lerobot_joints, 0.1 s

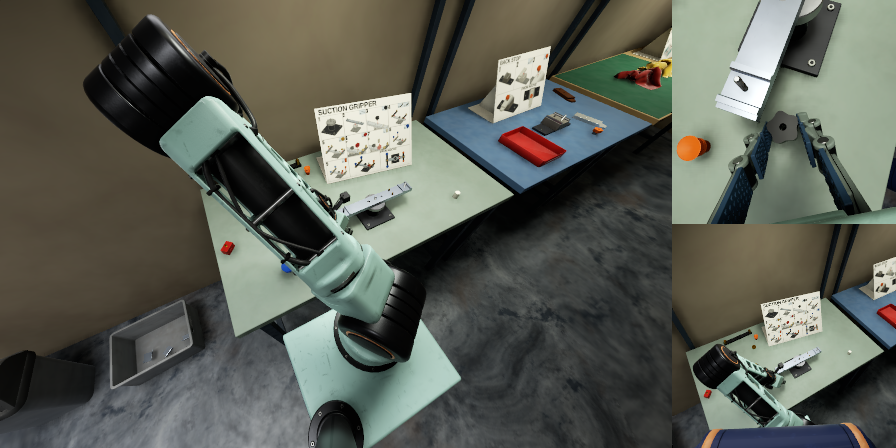R joints -36 43 -39 142 8 -6 55, 366 -122 48, 18 -42 -89, -83 -55 10, 36. Torso joints 454. Base. Head -27 55. Camera -16 103 719, 51 -26 -82, -46 -89 0
{"j1.pos": -36.3, "j2.pos": 43.4, "j3.pos": -38.7, "j4.pos": 142.1, "j5.pos": 7.6, "j6.pos": -6.1, "j7.pos": 55.4, "grip.pos": 26, "t1.pos": 453.6, "forward.pos": 0.0, "left.pos": 0.0, "turn_left.pos": 0.0, "pan.pos": -27.2, "tilt.pos": 55.0}

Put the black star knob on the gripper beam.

{"j1.pos": -35.6, "j2.pos": 37.4, "j3.pos": -40.8, "j4.pos": 143.1, "j5.pos": 4.7, "j6.pos": 0.8, "j7.pos": 52.4, "grip.pos": 19, "t1.pos": 453.6, "forward.pos": 0.0, "left.pos": -0.1, "turn_left.pos": 0.0, "pan.pos": -27.1, "tilt.pos": 55.0}
